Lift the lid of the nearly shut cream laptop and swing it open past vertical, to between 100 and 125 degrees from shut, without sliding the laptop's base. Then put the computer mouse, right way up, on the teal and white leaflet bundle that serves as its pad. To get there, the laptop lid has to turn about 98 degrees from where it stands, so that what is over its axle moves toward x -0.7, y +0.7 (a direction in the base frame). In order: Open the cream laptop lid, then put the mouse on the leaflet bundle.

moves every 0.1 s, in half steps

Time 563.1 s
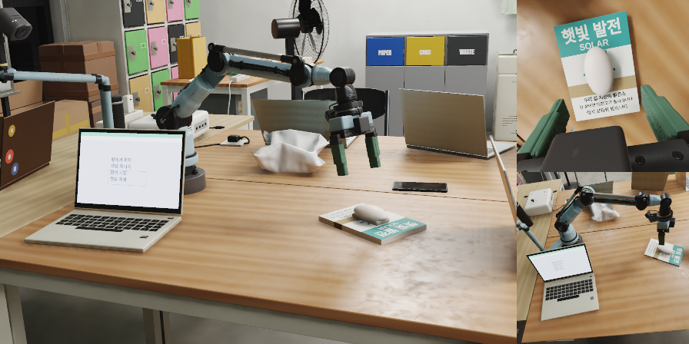C515 R554602616515597479418500442094

done
